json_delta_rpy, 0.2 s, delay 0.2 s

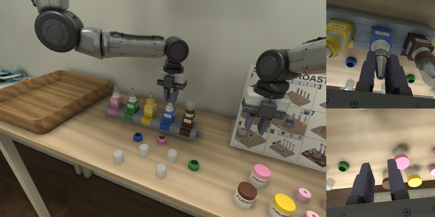R 109 -330 150, 0 0 -100, 0 -100 0, 24. L 203 -55 135, 0 0 -100, -4 -100 0, 18. Base. Camera -349 -199 422, 82 25 -51, 33 -94 6

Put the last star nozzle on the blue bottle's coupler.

{"left": {"position": {"x": -0.1, "y": -0.1, "z": -3.0}, "grip": 0.15}}
